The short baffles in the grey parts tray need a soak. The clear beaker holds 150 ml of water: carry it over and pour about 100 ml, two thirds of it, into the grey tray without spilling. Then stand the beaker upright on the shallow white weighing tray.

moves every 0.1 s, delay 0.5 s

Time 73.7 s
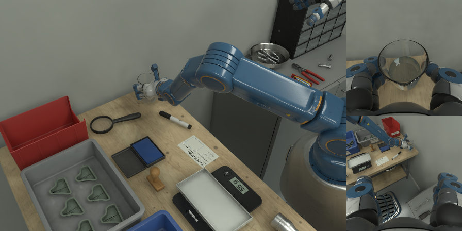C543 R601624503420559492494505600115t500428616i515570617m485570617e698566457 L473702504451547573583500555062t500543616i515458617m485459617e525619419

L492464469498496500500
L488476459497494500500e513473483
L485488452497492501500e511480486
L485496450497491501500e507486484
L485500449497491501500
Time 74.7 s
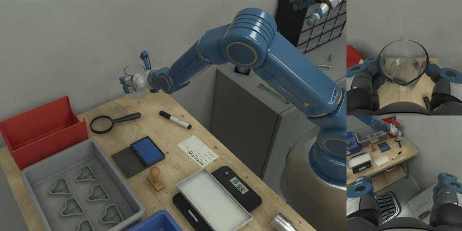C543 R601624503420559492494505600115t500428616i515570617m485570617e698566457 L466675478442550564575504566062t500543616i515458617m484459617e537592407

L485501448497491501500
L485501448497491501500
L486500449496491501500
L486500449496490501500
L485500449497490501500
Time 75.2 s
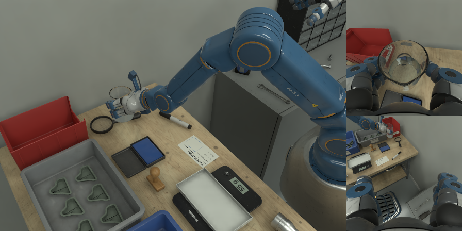C543 R601624503420559492494505600115t500428616i515570617m485570617e698566457 L457676449430552550562509578062t500543616i515458617m484459617e539588399

L485501448497491501500
L485501448497491501500e497505486
L485500449497491501500e496506486
L486500451497491501500e496506489
L488500456497492501500
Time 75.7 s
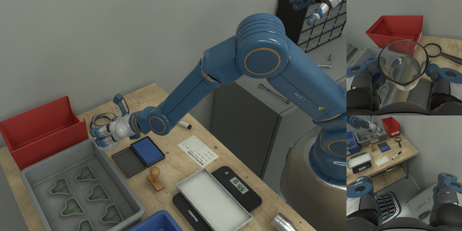C543 R601624503420559492494505600115t500428616i515570617m485570617e698566457 L449677421422553533548515587062t500543616i515458617m484459617e539588392

L490500462497493500500
L492500471498494500500
L495500480499496501500
L497499489499498501500
L499498495
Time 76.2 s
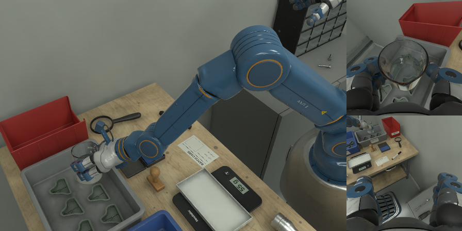C543 R601624503420559492494505600115t500428616i515570617m485570617e698566457 L440677393417553516532521593062t500543616i515458617m484459617e537591385

Li501511499m502510499
hold
hold
L500500500498500500500
L500500499496500499500
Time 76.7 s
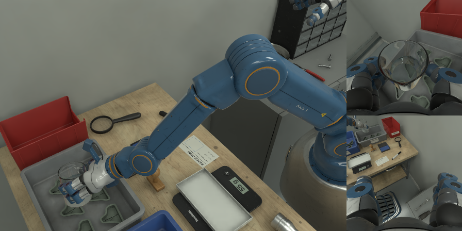C543 R601624503420559492494505600115t500428616i515570617m485570617e698566457 L436678378416553507523524594062t500543616i515458617m484459617e535593382

L501501499493500499500
L501502499490500499500
L501503499487500499500e496502527
L500503498485500498500
L500503499484500498500e496507539
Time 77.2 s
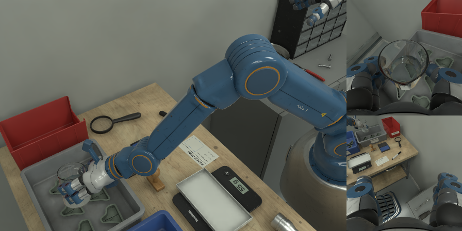C543 R601624503420559492494505600115t500428616i515570617m485570617e698566457 L436678378416553506523525594062t500543616i516458617m485459618e535593383

L501504498483499498500
L501505500483500498500
L501506500484500499500
L500506500484499499500
L500505501484499499500
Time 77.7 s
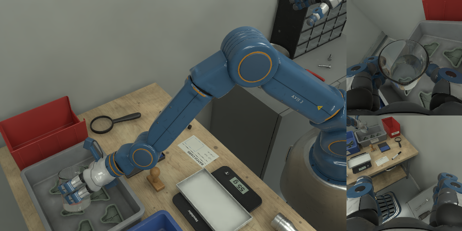C543 R601624503420559492494505600115t500428616i515570617m485570617e698566457 L436680377417556495524543587062t500543616i516458617m485459618e534594394

L500505501486500499500
L501504500489500499500
L501502500492500499500
L500501500493500499500
L500500501494500499500e503516515
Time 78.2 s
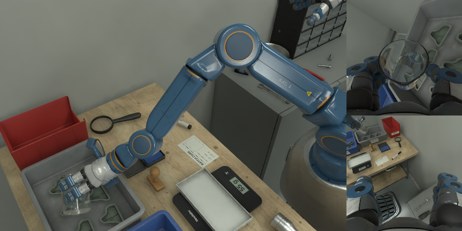C543 R601624503420559492494505600115t500428616i515570617m485570617e698566457 L436683377419555478526567570062t500544616i516458617m485459618e532604419

L501499501495500500500
L501499500495499500500
L501499500495499500500
L501500500495500499500
L500499500495500499500t500487498i499511498m499510498e502511508
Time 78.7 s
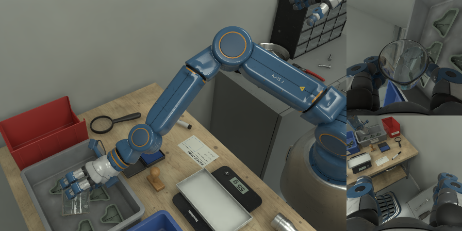C543 R601624503420559492494505600115t500428616i515570617m485570617e698566457 L436685377420551467528579555062t500544616i516458617m485459618e533616433

L500499501495500500500
L501499501495500500500
L501500500495500499500
L500499500495500499500e502512507
L500499501495500500500
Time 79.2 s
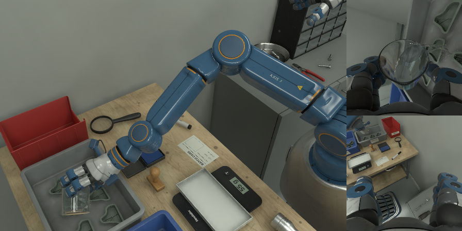C543 R601624503420559492494505600115t500428616i515570617m485570617e698566457 L436685378421549462529583547062t500544616i516458617m485459618e534622438

L500500502495500500500
L501500501496500500500
L501499500496500500500
L500499500495500499500e502512505
L500499501495500499500
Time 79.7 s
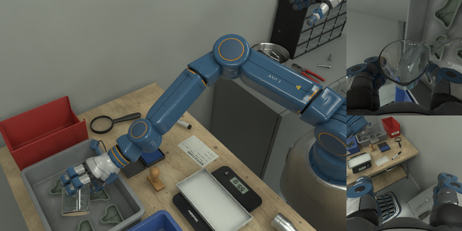C543 R601624503420559492494505600115t500428616i515570617m485570617e698566457 L436685378422546458530587539062t500544616i515458617m484460618e536628442

L501500501495500500500
L501500501495500500500
L500500501496500499500
L500499500497500500500
L500499500497500500500e502509503
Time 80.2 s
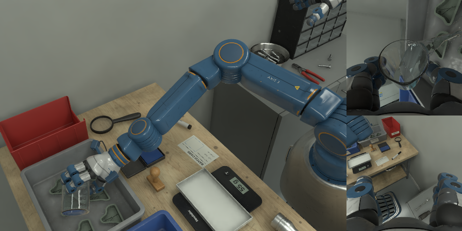C543 R601624503420559492494505600115t500428616i515570617m485570617e698566457 L436685379422543454531590532062t500544616i515458617m484460618e537634446

Le501507502
L501499501499500500500
hold
hold
L500499499
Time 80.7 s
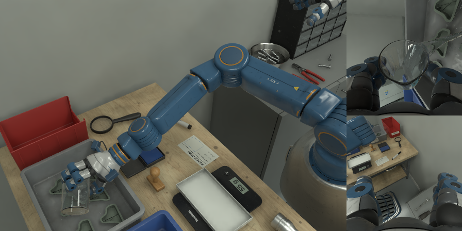C543 R601624503420559492494505600115t500428616i515570617m485570617e698566457 L436686379422540451531592525062t500544616i515458617m484460618e538639448

L500499499502500500500
L500499499504500500500
L501499498508500501500e498494497
L501499497512500502500
L501499496515500502500
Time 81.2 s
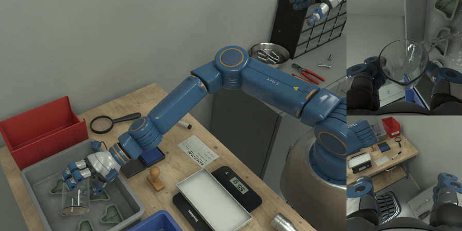C543 R601624503420559492494505600115t500428616i515570617m485570617e698565458 L436685379422539450531592523062t500544616i515458617m484460618e539641449

L501498496517500502500
L501499497517500502500
L501499498517500502500
L500495498518500502500
L500492498518500502500
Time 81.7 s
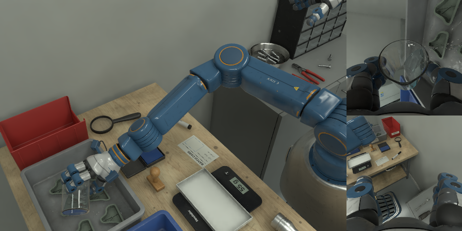C543 R601624503420559492494505600115t500428616i515570617m485570617e698566457 L436685379422543455530589533062t500544616i515458617m484460618e538637447

L501491499517500502500
L501491500517500502500
L501491500518500502500
L500492500518501502500
L500494501517501502500
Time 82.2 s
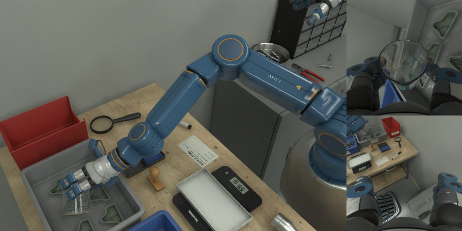C543 R601624503420559492494505600115t500428616i515570617m485570617e698566457 L436685377420552471527575561062t500544616i515458617m484460618e534625439

L500495502517500502500
L500495502517500502500
L500495503518500502500
L500498503518500502500
L500500503517500502500
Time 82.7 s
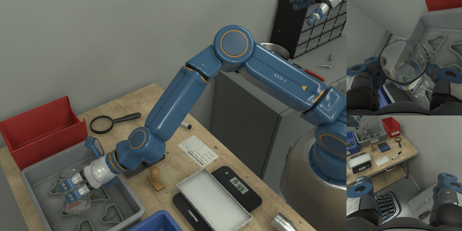C543 R601624503420559492494505600115t500428616i515570617m485570617e698566457 L436680377417556490524551583062t500544616i515458617m484460618e532612427

L500501504515501502500
L500501504513501502500
L500500502510500501500
L500500501506500501500
L500500501503500500500
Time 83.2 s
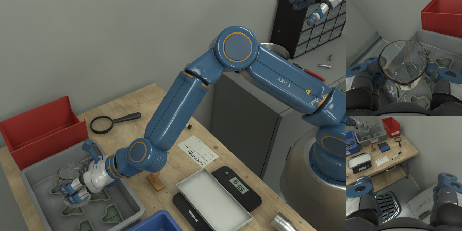C543 R601624503420559492494505600115t500428616i515570617m485570617e698566457 L436678379415553508522521595062t500544616i515458617m484460618e530606416

hold
hold
hold
hold
hold
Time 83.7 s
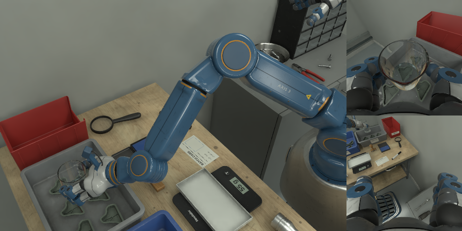C543 R601624503420559492494505600115t500428616i515570617m485570617e698566457 L436679380414547519522501597062t500544616i515458617m484460618e529606410

L501500499
hold
hold
hold
hold
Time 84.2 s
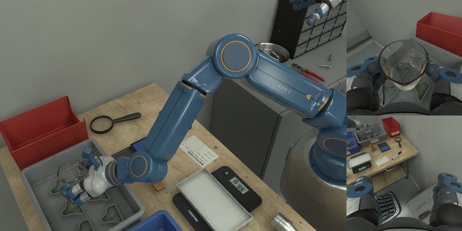C543 R601624503420559492494505600115t500428616i515570617m485570617e698566457 L436679380414547520522500597062t500544616i515458617m484460618e529606410

hold
hold
hold
hold
hold
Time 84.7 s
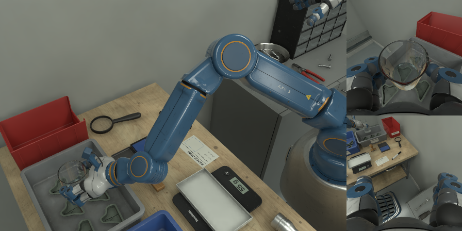C543 R601624503420559492494505600115t500428616i515570617m485570617e698566457 L436679380414547520522500597062t500544616i515458617m484460618e528606410

hold
hold
hold
L507499500500502501500
L515499500500505501500
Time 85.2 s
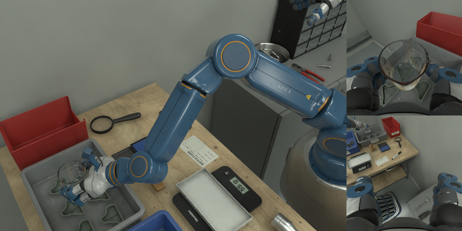C543 R601624503420559492494505600115t500428616i515570617m485570617e698566457 L436679380414547520522500597062t500544616i515458617m484460618e528606410

L524498501500508500500
L532497501500510500500
L541497502500513500500
L549498502500516500500
L552498502500517500500
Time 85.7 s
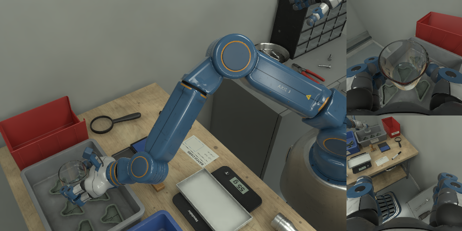C543 R601624503420559492494505600115t500428616i515570617m485570617e698566457 L437679380414547521524500597062t500544616i515458617m484460618e529605410

L553498502500518500500
L553498503501518499500
L553497502501518499500e502495489
L552497502500518500500
L552498502500518500500
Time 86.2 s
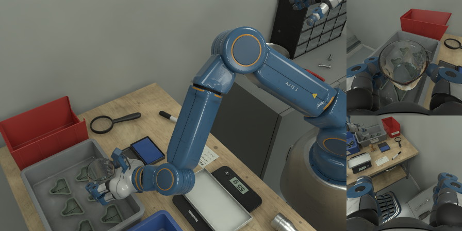C543 R601624503420559492494505600115t500428616i515570617m485570617e698566457 L457678381420547538543501590062t500544616i515458617m484460618e532598405

L553498503500518500500
L553498502500517500500
L553499502501517499500e505494482
L552501502501517499500e503496481
L546510502500516500500e498503481
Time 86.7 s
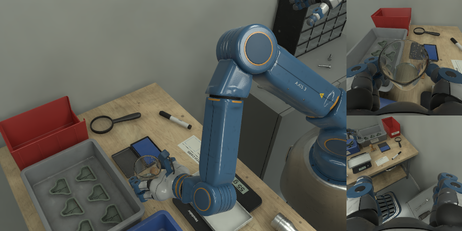C543 R601624503420559492494505600115t500428616i515570617m485570617e698566457 L486677382437547562570501571062t500544616i515458617m484460618e534594398

L538520502500513500500e492512481
L526529501500508499500
L513531500500504499500
L506525500
L503517500
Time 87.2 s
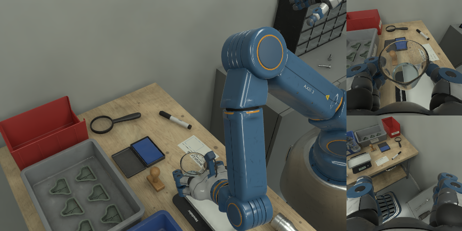C543 R601624503420559492494505600115t500428616i515570617m485570617e698566457 L514677383459546578589500546062t500544616i515458617m484460618e536591390

L502508500
L501502500
hold
hold
hold
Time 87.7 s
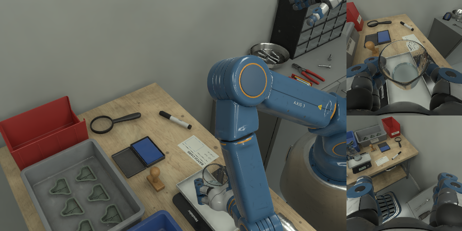C543 R601624503420559492494505600115t500428616i515570617m485570617e698566457 L526690384470546583594500534062t500544616i515458617m484460618e528603383

hold
hold
hold
hold
hold
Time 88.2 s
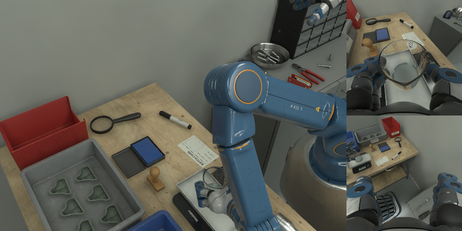C543 R601624503420559492494505600115t500428616i515570617m485570617e698566457 L527693384470547583594500534062t500544616i515458617m484460618e527605382

hold
hold
hold
hold
hold
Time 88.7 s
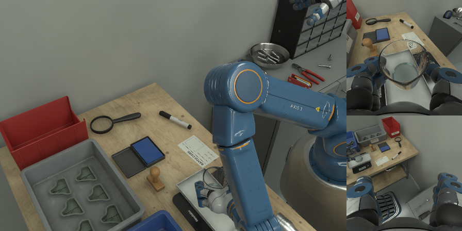C543 R601624503420559492494505600115t500428616i515570617m485570617e698566457 L527693384470547583594500534062t500544616i515458617m484460618e527605382

hold
L500501500
L500503500
L500504500
L500504499
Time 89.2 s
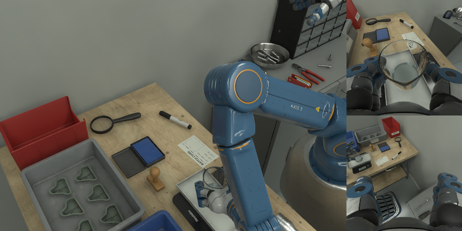C543 R601624503420559492494505600115t500428616i515570617m485570617e698566457 L527693384470547583594500534062t500544616i515458617m484460618e527605382

L500505499
L500505500
L500504500
L501502500
L501502500e502498494
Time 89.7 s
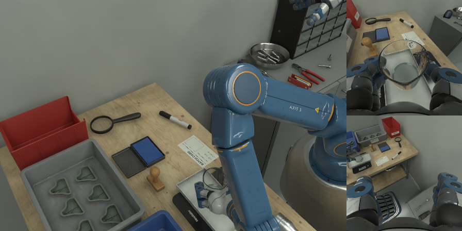C543 R601624503420559492494505600115t500428616i515570617m485570617e698566457 L526694384470547583594500534062t500544616i515458617m484460618e527606382

Le503496492
L500501499
hold
L500501500
L500502500
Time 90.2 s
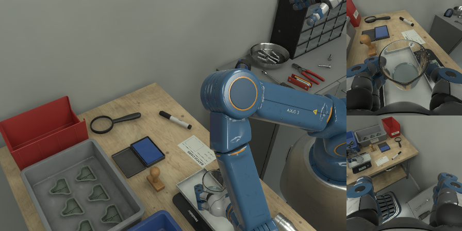C543 R601624503420559492494505600115t500428616i515570617m485570617e698566457 L526696384470547583594500534062t500544616i515458617m484460618e526609382

hold
L500499500
hold
hold
hold
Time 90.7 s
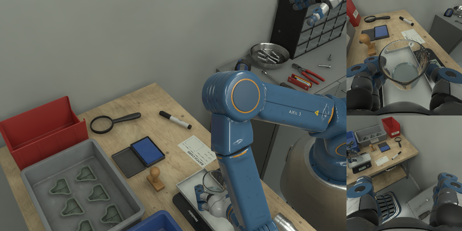C543 R601624503420559492494505600115t500428616i515570617m485570617e698566457 L527697384470547583594500534062t500544616i515458617m485460618e526608380

hold
hold
hold
Lt500492499i500506499m500506499
L500499500t500499500i500501500m500501500
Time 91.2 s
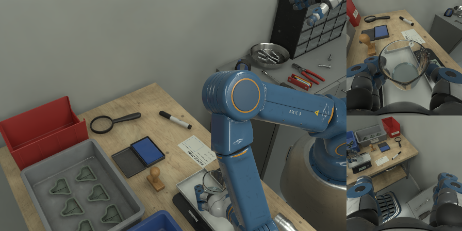C543 R601624503420559492494505600115t500428616i515570617m485570617e698566457 L527697384470547583594500534062t500544616i515458617m485460618e526608380

Lt500501500i500499500m500499500
Lt500501500i500499500m500499500
Lt500502500i500498500m500498500
L500499499t500502500i500498500m500497500
L502496495t500507500i500493500m500491500
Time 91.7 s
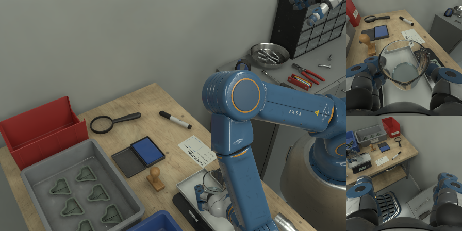C543 R601624503420559492494505600115t500428616i515570617m485570617e698566457 L527697384470547583594500534062t500544616i515458617m485460618e526608380

L504491490t500512500i500488500m500486500
L506485484t500514500i500485500m500484500
L507478480
L508469478e519474487
L508463478e527465486
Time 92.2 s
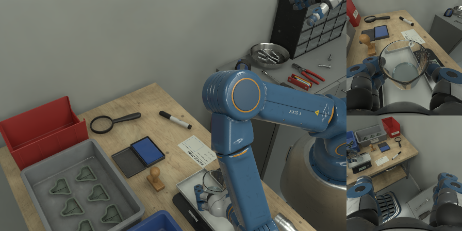C543 R601624503420559492494505600115t500428616i515570617m485570617e698566457 L527697384470547583594500534068t500547616i515456617m484457618e526608380

L507463482
L505468488
L502476493
L501484496
L501492498
